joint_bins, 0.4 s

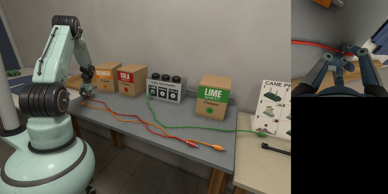R joints -33 40 99 28 23 -74, 433 372 14, 6 34 -94, 14 93 35, 25, tips 0 28 103, 14 8 146, -15 8 146. Torso joints 286. Base. Camera -274 -561 532, 78 45 -44, 49 -87 -2

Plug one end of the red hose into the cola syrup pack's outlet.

128 128 128 128 128 128 10 128 128 128 123 126 128 133 125 128 128 128 128 128
